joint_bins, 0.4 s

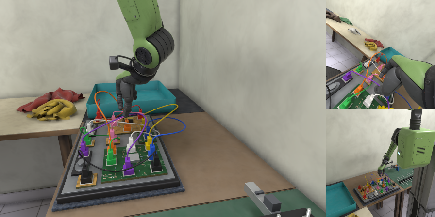R joints -64 65 73 49 40, 121 -473 166, 9 19 -98, 83 53 18, 15, tips 15 25 124, 15 68 125, 7 43 74, -10 40 66. Torso joints 920. Base. Camera -432 -649 359, 94 11 -32, 11 -99 -1

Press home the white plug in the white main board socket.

137 112 158 37 124 41 128 128 128 128 128 128 128 128 128 128 128 128 128 128 128 128
